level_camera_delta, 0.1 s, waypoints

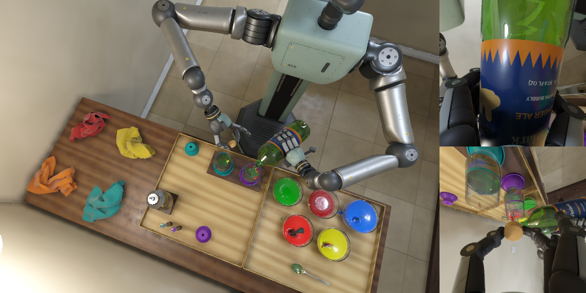R 43 967 279, 48 67 -56, 76 -1 65, 23, tips 0 -20 144, 23 78 145, 0 21 146, -23 78 145. L 267 1037 314, -42 37 83, 14 93 -35, 78, tips 0 56 143, 23 -42 147, 0 -41 147, -23 -39 147. Base. Camera 1232, -1 96 27, 100 1 0

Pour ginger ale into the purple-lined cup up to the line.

R500500501500500500486t500535481i500500500m500446457r500500500 L500496500499500499486t500453493i500526495m500529493r500527494 B500500500
